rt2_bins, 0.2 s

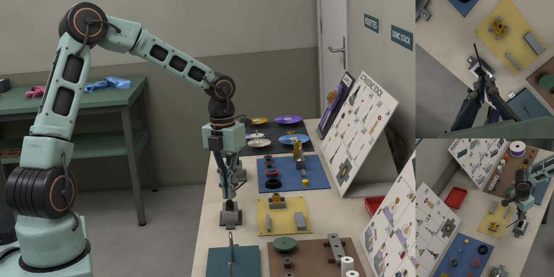R 472 160 83, 0 -1 -100, 65 -76 0, 3. Base. Camera 131 -1048 646, 23 92 -31, 96 -27 -10

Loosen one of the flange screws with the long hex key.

0 128 128 126 129 128 128 255 128 128 128
